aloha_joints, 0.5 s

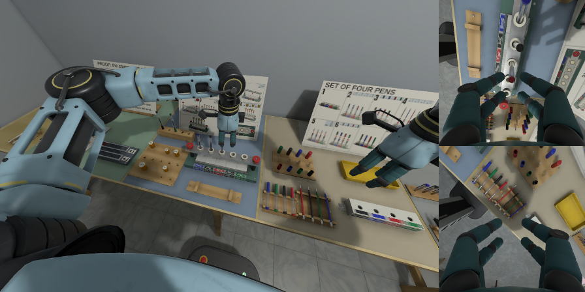R joints 142 67 -125 119 112 -94 87, 391 -279 258, 0 0 -100, 76 -65 0, 30, tips 19 -23 131, 19 23 131, -19 24 131, -19 -23 131. L joints 100 30 -96 96 -82 87 75, 481 84 174, 3 -1 -100, 98 17 2, 23, tips 19 20 131, 19 -19 131, -19 -18 131, -19 18 131. Torso joints 653. Base. Head 15 50. Camera 128 19 567, 62 17 -77, 26 -97 0
[1.751, 0.531, -1.683, 1.669, -1.437, 1.511, 1.301, 0.21, 0.019, 0.020, 0.131, 0.019, -0.019, 0.131, -0.019, -0.018, 0.131, -0.019, 0.018, 0.131, 2.481, 1.177, -2.183, 2.083, 1.962, -1.632, 1.520, 0.27, 0.019, -0.023, 0.131, 0.019, 0.023, 0.131, -0.019, 0.024, 0.131, -0.019, -0.023, 0.131, 0.653, 0.000, 0.000, 0.000, 0.263, 0.871]

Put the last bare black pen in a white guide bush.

[1.812, 0.635, -1.619, 1.643, -1.368, 1.595, 1.176, 0.21, 0.019, 0.019, 0.131, 0.019, -0.020, 0.131, -0.019, -0.019, 0.131, -0.019, 0.019, 0.131, 2.481, 1.176, -2.183, 2.083, 1.963, -1.632, 1.521, 0.27, 0.019, -0.023, 0.132, 0.019, 0.024, 0.131, -0.019, 0.023, 0.131, -0.019, -0.023, 0.131, 0.653, 0.000, 0.000, 0.000, 0.263, 0.870]
